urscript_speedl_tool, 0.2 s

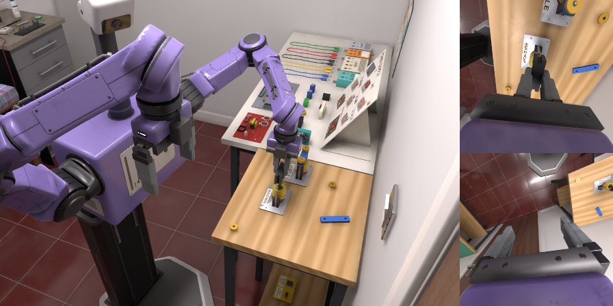R -108 450 499, 0 100 0, 52 0 86, 94. L 157 795 879, 0 100 0, 93 0 -36, 22. Base. Camera 941, 0 64 77, 100 0 0

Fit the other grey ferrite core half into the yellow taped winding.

speedl(in_tool([0.000, 0.000, 0.000, 0.00, 0.00, 0.00]), a=5) # right
rq_move(0) # right
speedl(in_tool([-0.001, 0.001, 0.011, 0.00, 0.00, 0.00]), a=5) # left
rq_move(255) # left
set_base([0.000, 0.000, 0.00])
